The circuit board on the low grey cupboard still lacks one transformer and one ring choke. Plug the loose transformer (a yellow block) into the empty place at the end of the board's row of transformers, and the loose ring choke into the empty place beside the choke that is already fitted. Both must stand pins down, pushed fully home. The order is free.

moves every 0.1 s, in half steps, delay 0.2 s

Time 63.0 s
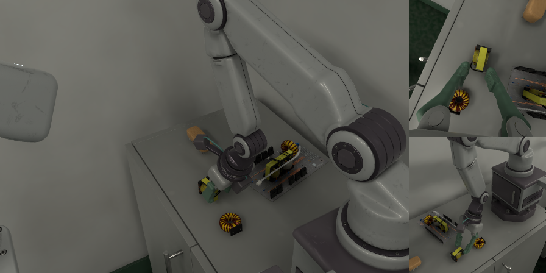C538 R494671422470588537578500563032

hold
hold
hold
hold
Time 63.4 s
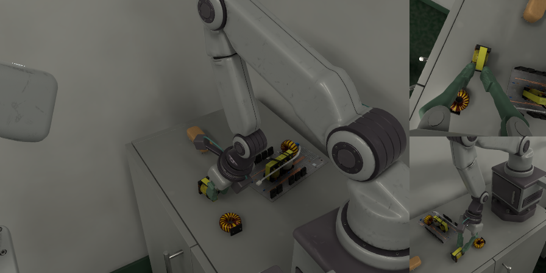C538 R494671422470588537578500563012

R505474503500500502500
R509448507500496502500
R513444506492480499500
R517450506483462492500
R523458507483456478500
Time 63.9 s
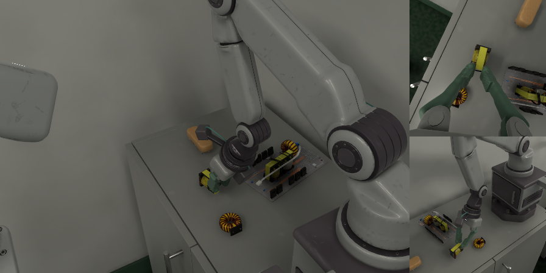C538 R496663423468589532573502568012

R526466508489458465500
R526472508489470455500
R526472508490482449500
R526474508492482447500
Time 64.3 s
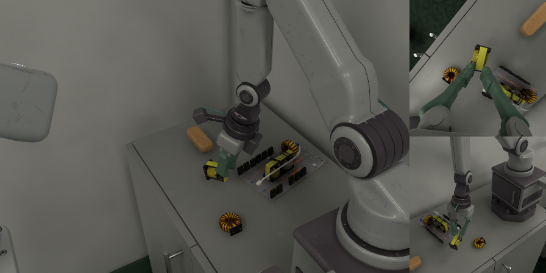C538 R501655425483598514550496586012

R526476508492478445500
R521482507496470448500
R519488507499460452500
R517490508501454455500
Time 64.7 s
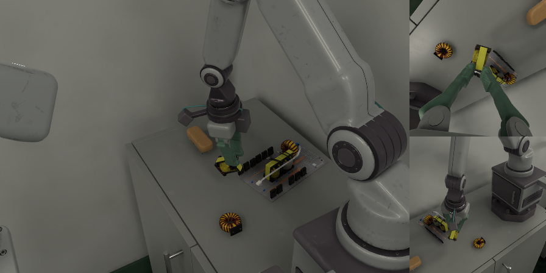C538 R506650427521597510530483594012

R513490506503454455500
R511492506503454455500
R513492506503456455500
R513492508505456453500
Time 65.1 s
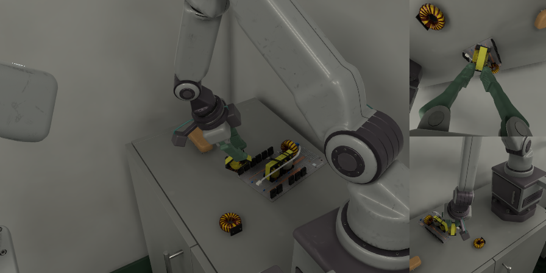C538 R509648428547585524490478597012

R511492508505456453500
R511492508505458453500
R514494510505460453500
R516506512502470459500
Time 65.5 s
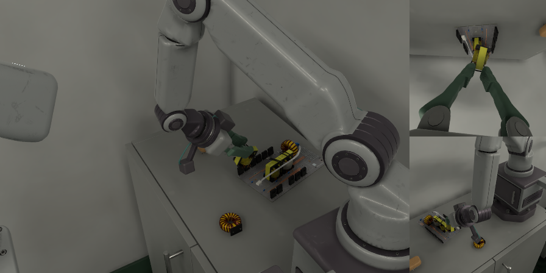C538 R512647430562564545452485587012

R520520513499482468500
R518532510499492480500
R511538504499498490500
R504526501
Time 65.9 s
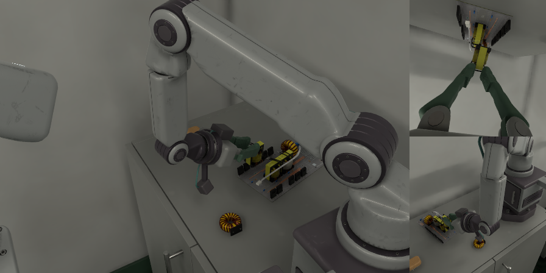C538 R515651433568547556437498577012

hold
hold
hold
R501516494498500500500
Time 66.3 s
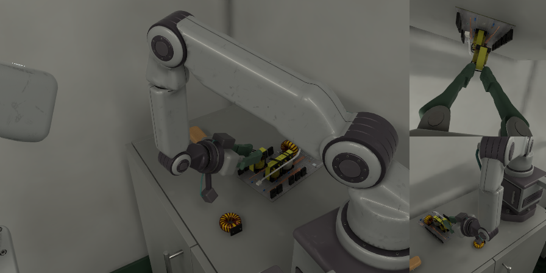C538 R516654433568547556437500577012

R503532491496498501500
R503538493
R504538497
R504532499
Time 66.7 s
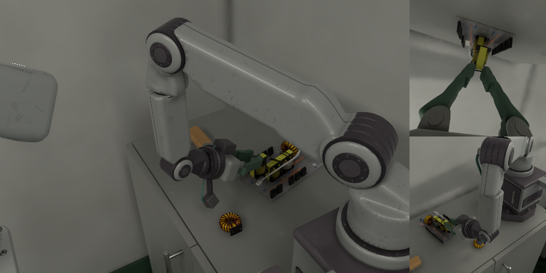C538 R517660432568548556436501577012

R502522500
R502510500
hold
R500500500
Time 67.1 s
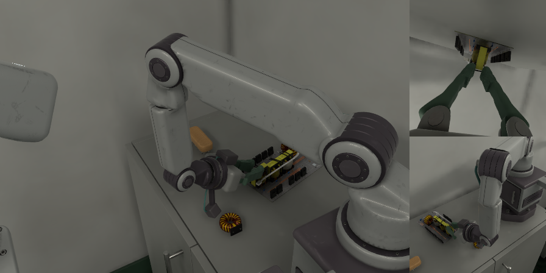C538 R517665431568548556436501577012

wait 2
R502504502500498502500
R505508503
R504508501498500500500
R502506500
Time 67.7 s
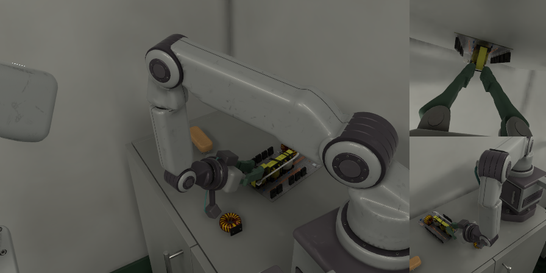C538 R517665432567548556436500576012

hold
R502504502
R502506502
R502506502
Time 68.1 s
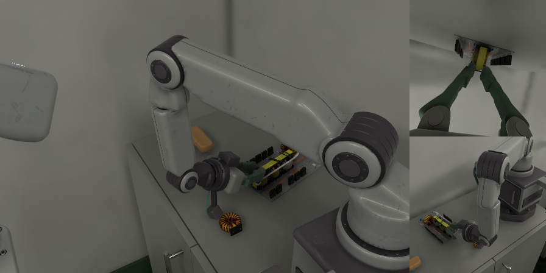C538 R518666432567549556436501577012

R503508504
R505508503
R505510503
R505510503
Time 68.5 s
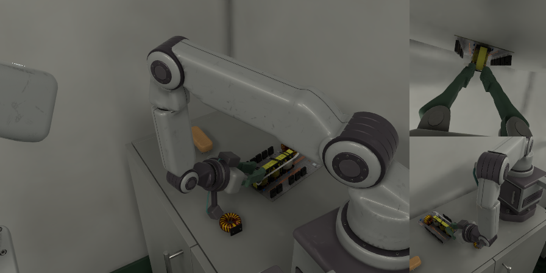C538 R518666432568548556436501577012

R505512503
hold
R505514503
R506514501
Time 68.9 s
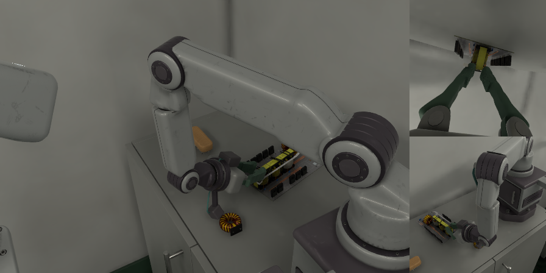C538 R518667433568548556436501577012

hold
hold
R504508501
R502504500
R500500500
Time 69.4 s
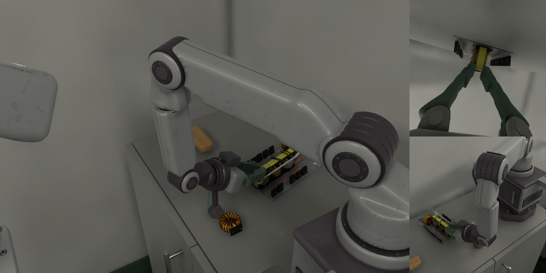C538 R518667433567548556436501577012

R498496500
R498494500
R500492500
R500492500
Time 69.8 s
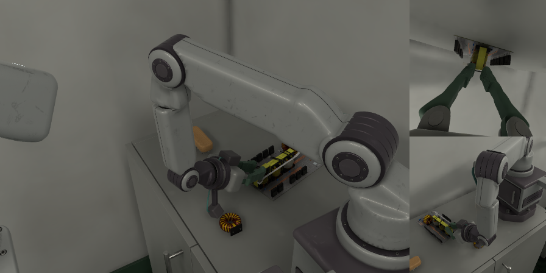C538 R518666433567549556436501577012

hold
hold
hold
R502504500499500504500
R502508502495500507500
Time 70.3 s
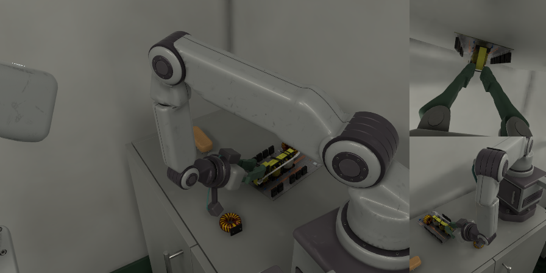C538 R518665433567549556436501577012

R502506502
R500506500498500502510
R500504500500500500509
hold
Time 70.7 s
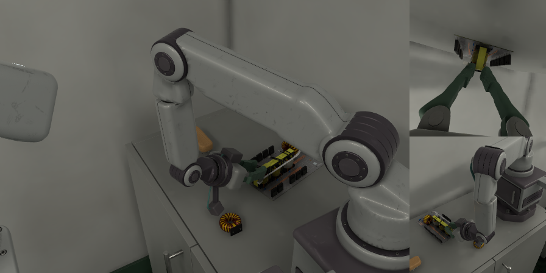C538 R518666433565553554436501577015

hold
R500498500
R500484500
R502472502
R516476512
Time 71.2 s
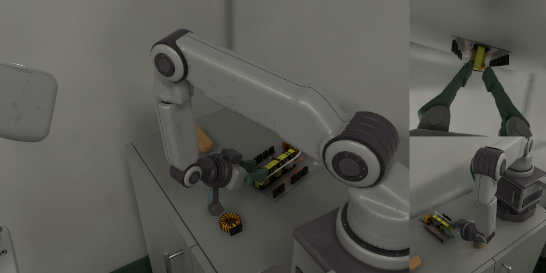C538 R519666433566552554436501577021

R532488522
R525496517
hold
hold
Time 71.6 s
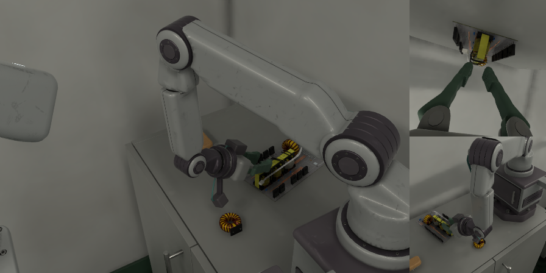C538 R523662436566552554436501577021

R500500500500500500479
hold
hold
hold
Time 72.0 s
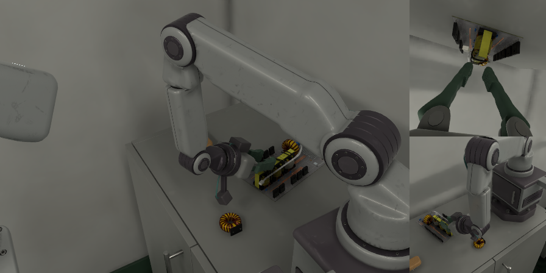C538 R523662436566552554436501577017

R500502500
R500506500
R500510500
R500508500
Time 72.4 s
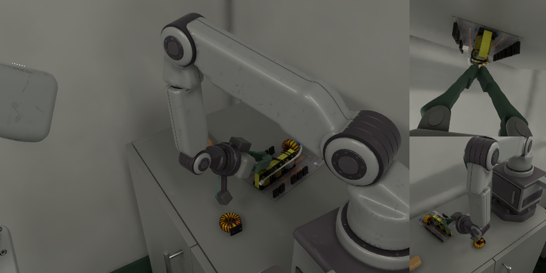C538 R523662436566552554436501577000

R500506500
R500506500
R500506502
R500506502
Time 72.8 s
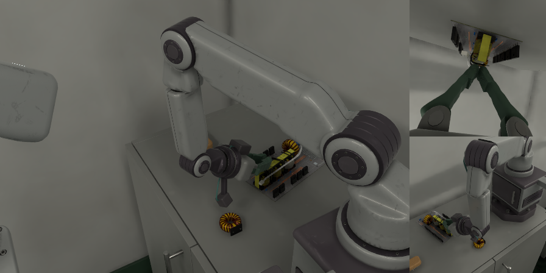C538 R523664436566552554436501577000

R502508502
R502510502
R502512502
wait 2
R502514502
hold
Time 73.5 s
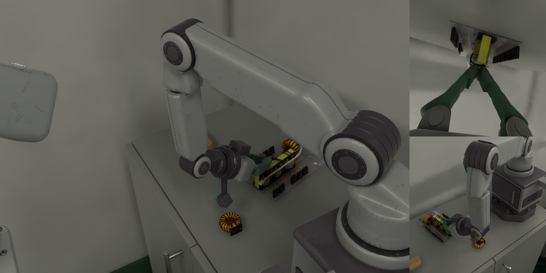C538 R523664436566552555436501577000

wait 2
R502510502
R500504500
R500496498
R498488498500500502522
R498488498
hold
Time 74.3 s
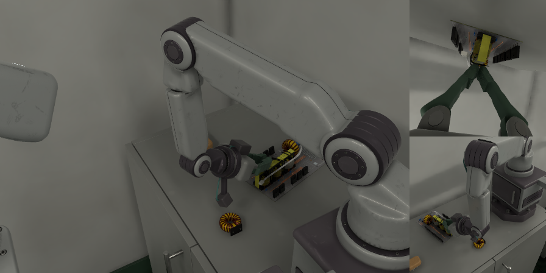C538 R523663436565553554436501577001

hold
R498500498
R484504488
R470510478
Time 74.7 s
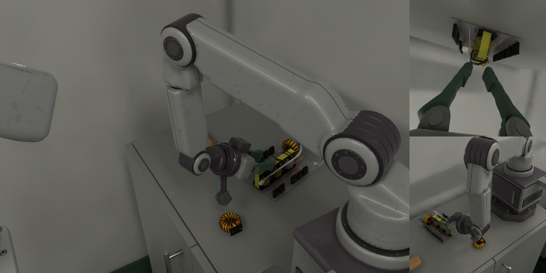C538 R523662436565553554436500577022

R475518483
R491524495
R500516500
hold
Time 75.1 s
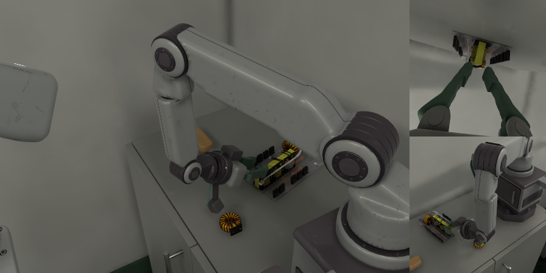C538 R519666433566552554436501577022

R500502500
R500502500500500500478
hold
hold
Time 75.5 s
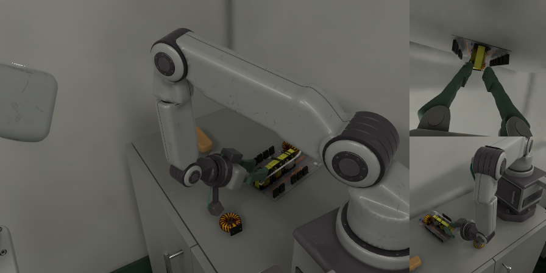C538 R519666433566552554436501577018

hold
R500498500
R500494500
R500492500
hold
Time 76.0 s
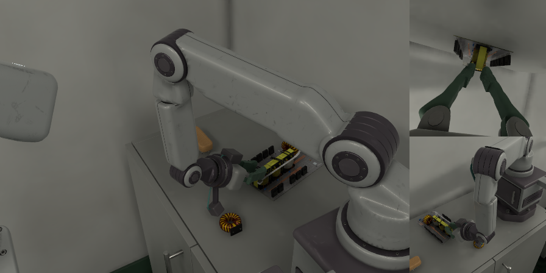C538 R519666433566552554436501577012

R500496500
hold
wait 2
R498502500
R498506500500500500510
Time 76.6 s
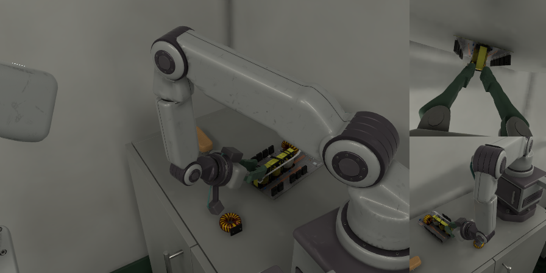C538 R519666433565553554436501577012

R500506500500500500505
hold
hold
R500500500
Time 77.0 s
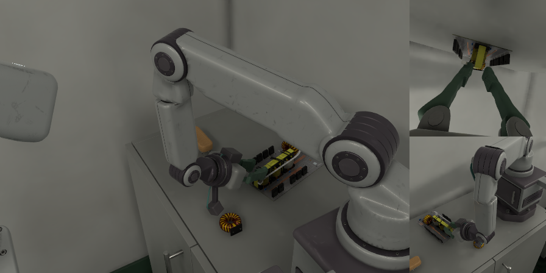C538 R519666433566552554436501577017

R500488500
R498472498500500502500
R492458485505510505500
R484452472512524510540
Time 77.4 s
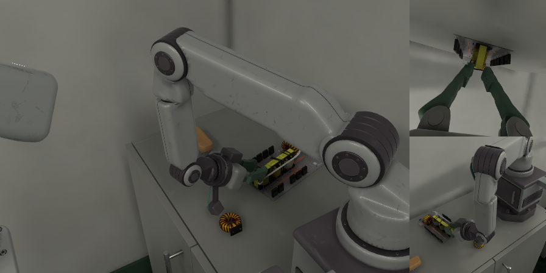C538 R519664433566552554436501577017

R483466466515542516540
R483484466515554520540
R483496468513558520526
R485502470509558521500
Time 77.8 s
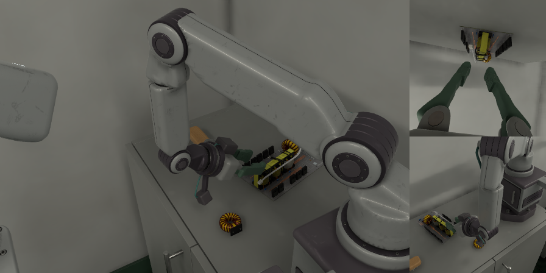C538 R515656427571555543455488589048

R485504470507560521500
R483504470505560519500
R483506470501560518500
R484508472497560519500
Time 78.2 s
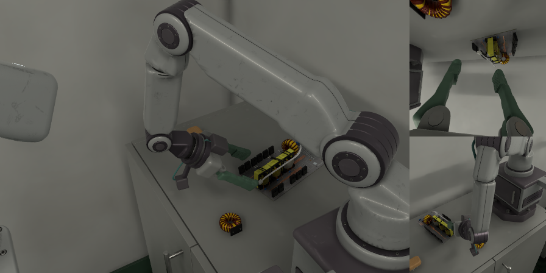C538 R512656420575564514501478597064

R484508472494562517500
R483510470492562515500
R481512470490560514500
R479514471488560512500
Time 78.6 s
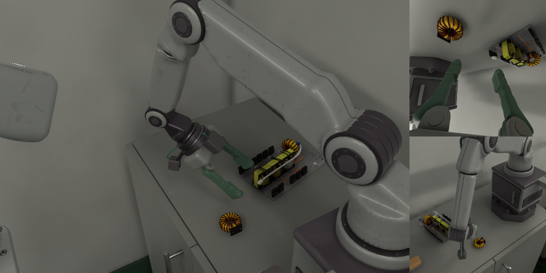C538 R508658414565574480547483587064

R479516469485560510500
R479520469483558509500
R480530475485542506500
R485536480488524502500
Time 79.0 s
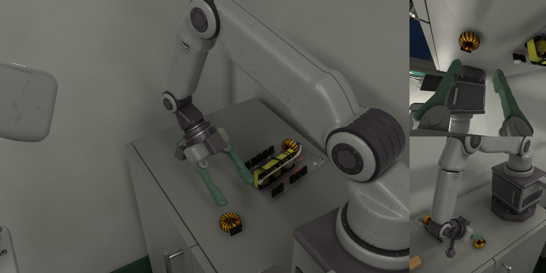C538 R504661408542574448581495558064

R492526487494512499500
hold
hold
hold
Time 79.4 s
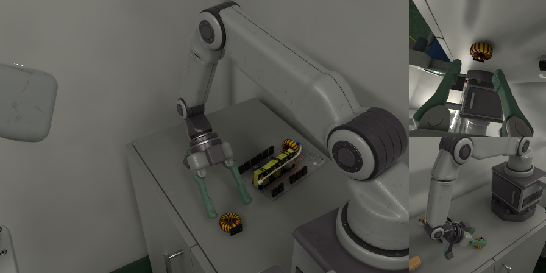C538 R501667404531570436590500544064

R503522495498496500500
R505544491496494499500
R505546491495494497500
R501534496
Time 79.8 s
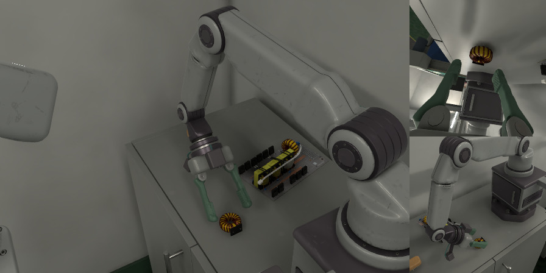C538 R502672403533569436589500546064

R500518500
hold
hold
R500500500500500500460
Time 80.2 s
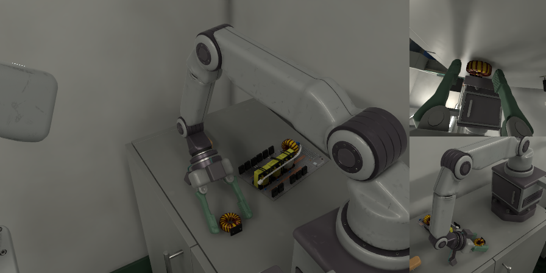C538 R502676403534568436588500547064

R500500500500500500460
R500500500500500500460
R500500500500500500460
R500500500500500500490
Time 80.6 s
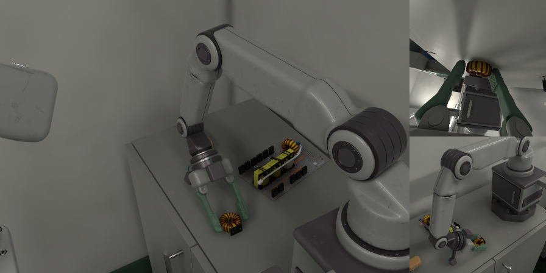C538 R502676403534568436588500547045

R500500500500500500490
R500500500500500500490
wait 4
R497478507506502497500
R492460513513504492500
R490462518525510478500
R491476520537518464500
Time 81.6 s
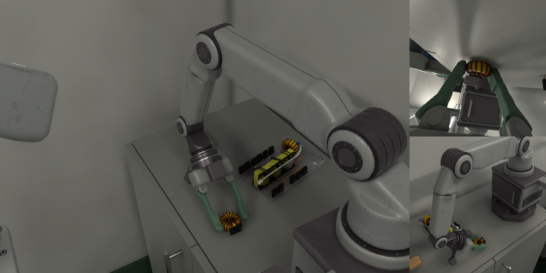C538 R502673404535570438589497546045

R493486519542522459500
R492490517545524461500
R492494515547526465500
R492496515548526467500
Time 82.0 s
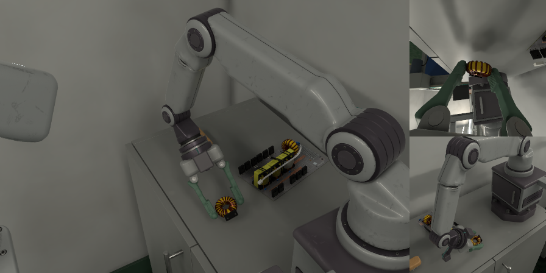C538 R500669408546575452589464528045

R492496517550528468500
R494496517550528472500
R494498517553528476500
R492498515553528478500
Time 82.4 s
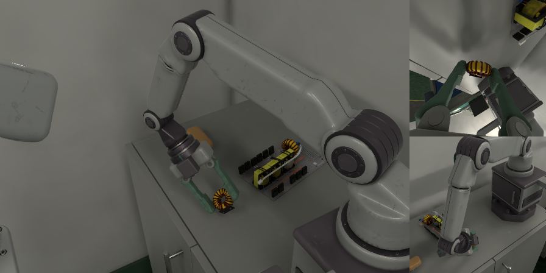C538 R498668411556577470579439493045

R492498515554528482500
R492500515556528484500
R492502515557528487500
R492502517557528491500
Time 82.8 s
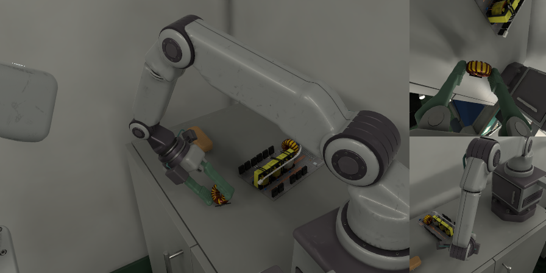C538 R496667415564576489564440453045

R492502517558528495500
R490504518558530497500
R489506518559528501500
R489510520555526504500
